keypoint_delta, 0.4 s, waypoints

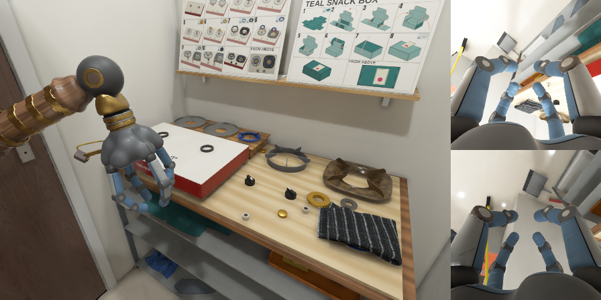R 119 380 -3, 13 99 -2, 82 -10 56, 47, tips 0 -34 179, 34 0 179, 0 33 178, -34 0 179. L -174 352 426, 25 96 -11, -77 26 59, 47, tips 0 34 179, 33 0 178, 0 -33 178, -34 0 178. Base. Camera 1362, -1 47 88, 100 1 0

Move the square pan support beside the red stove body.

R500500500496500497504499502t500500500i500500500m500501501r500500500 L473507498497496537482510504t500500500i501500500m500499500r500500500
